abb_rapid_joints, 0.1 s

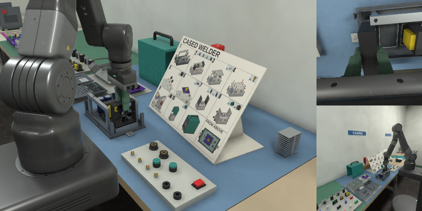R joints -43 36 118 0 25 43, 342 172 898, 0 0 -100, -1 100 0, 24. Torso joints 511. Base. Camera -75 -642 1339, 51 74 -44, 83 -56 0
MoveAbsJ [-42.8,36.2,118.5,-0.2,25.2,42.6], vmax, fine, tool0;
g_MoveTo 23.9;
Set_torso [511.2];
Set_base [0.0,0.0,0.0];

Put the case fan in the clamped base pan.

MoveAbsJ [-43.2,38.0,118.6,-1.5,23.2,44.7], vmax, fine, tool0;
g_MoveTo 0.0;
Set_base [-0.1,0.2,0.0];
